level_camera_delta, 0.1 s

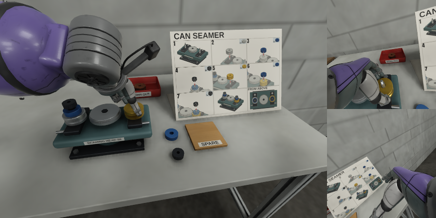R 394 115 187, -64 56 53, 66 4 75, 96, tips 15 -12 123, 21 106 124, 4 106 125, -13 107 122. L -87 231 339, 25 94 21, 55 4 -84, 54, tips 15 -11 125, 24 -80 125, 7 -80 125, -11 -43 56. Base. Camera 342, 0 59 81, 100 0 0

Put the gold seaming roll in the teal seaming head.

L500474500500500500517t500508500i500490500m500490500r501502506 B500500500
